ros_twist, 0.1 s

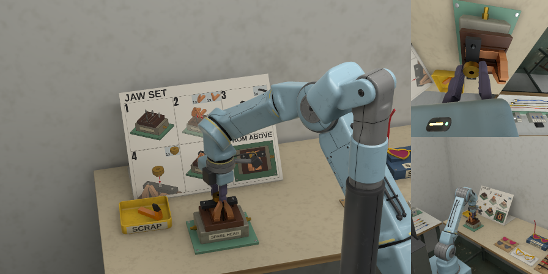R 558 262 923, -1 1 -100, -94 -33 0, 27. Base. Camera -778 531 1877, 85 -15 -50, -20 -98 -4

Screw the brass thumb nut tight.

twist: {linear: {x: 0.000, y: 0.031, z: 0.000}, angular: {x: 0.01, y: 0.00, z: -2.06}}
gripper: {position: 0.000}
cmd_vel: {linear: {x: 0.000, y: 0.000}, angular: {z: 0.00}}
